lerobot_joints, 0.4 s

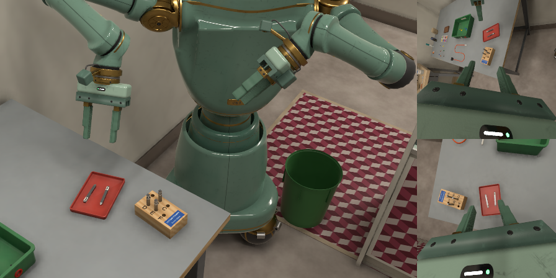R joints -5 116 24 122 -117 73 44, 534 -379 167, 50 -12 -86, -24 -97 0, 50. L joints 104 21 -60 100 -114 83 -81, 534 -65 276, 20 -73 -65, -61 43 -66, 50. Torso joints 188. Camera 1411 -258 934, -74 11 -66, 9 99 6
{"right_j1.pos": -5.0, "right_j2.pos": 116.3, "right_j3.pos": 24.1, "right_j4.pos": 122.3, "right_j5.pos": -116.9, "right_j6.pos": 72.6, "right_j7.pos": 44.1, "right_grip.pos": 45, "left_j1.pos": 103.9, "left_j2.pos": 20.7, "left_j3.pos": -59.9, "left_j4.pos": 99.9, "left_j5.pos": -114.2, "left_j6.pos": 83.2, "left_j7.pos": -80.7, "left_grip.pos": 46, "t1.pos": 187.9}

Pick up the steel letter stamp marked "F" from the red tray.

{"right_j1.pos": 1.7, "right_j2.pos": 117.2, "right_j3.pos": 18.9, "right_j4.pos": 124.6, "right_j5.pos": -115.7, "right_j6.pos": 70.9, "right_j7.pos": 45.6, "right_grip.pos": 45, "left_j1.pos": 108.4, "left_j2.pos": 22.7, "left_j3.pos": -63.4, "left_j4.pos": 103.1, "left_j5.pos": -111.6, "left_j6.pos": 79.2, "left_j7.pos": -76.7, "left_grip.pos": 46, "t1.pos": 155.6}
